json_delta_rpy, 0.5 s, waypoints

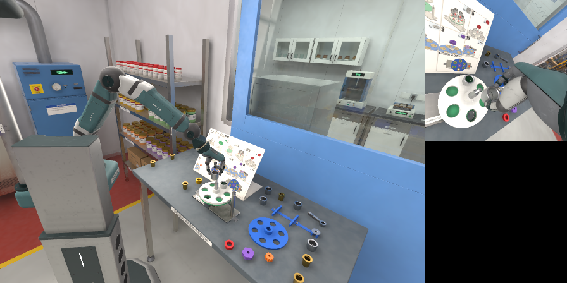R 8 -578 212, 1 1 -100, -12 -99 -1, 21, tips 15 21 124, 16 69 126, 7 45 62. Base. Camera -800 -455 729, 91 -12 -40, -11 -99 5

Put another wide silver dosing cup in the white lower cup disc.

{"arm": {"position": {"x": -36.4, "y": -20.3, "z": -82.0}, "rotation": {"roll": -0.3, "pitch": 0.4, "yaw": -2.9}, "grip": 0.06, "thumb": {"thumb_x": 2.0, "thumb_y": 11.0, "thumb_z": -2.0}, "index": {"index_x": 0.6, "index_y": -10.8, "index_z": -3.2}, "middle": {"middle_x": 0.0, "middle_y": 0.0, "middle_z": -0.1}}}
